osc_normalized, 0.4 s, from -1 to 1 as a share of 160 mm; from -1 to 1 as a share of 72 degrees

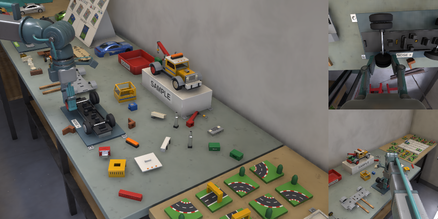R 545 -435 50, 0 0 -100, 10 -100 0, 41. Base. Camera 386 -1425 620, 39 76 -53, 89 -45 1

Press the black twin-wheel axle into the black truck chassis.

[0.004, 0.000, -0.053, 0.000, 0.000, 0.000, 0.23, 0.000, 0.000, 0.000]
